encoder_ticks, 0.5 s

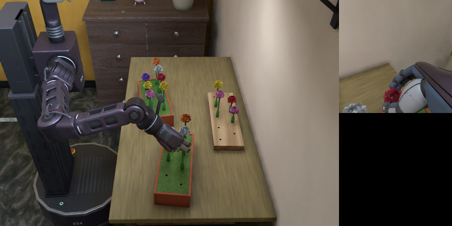R joints 135 85 -119 86 -102 59 -110, 512 -512 190, 47 35 -81, 56 -82 -3, 27, tips 13 19 105, 20 56 105, 6 60 105, -8 36 48, -18 35 44. Torso joints 522. Base. Camera 402 -1257 965, 6 76 -65, 100 -8 0
3581,3021,696,3026,883,2724,801,27,13,19,105,20,56,105,6,60,105,-8,36,48,-18,35,44,522,0,0,2048

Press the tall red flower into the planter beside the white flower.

3563,3027,689,3027,882,2701,803,11,14,39,98,19,51,103,5,48,101,-8,37,47,-18,35,43,522,0,0,2048
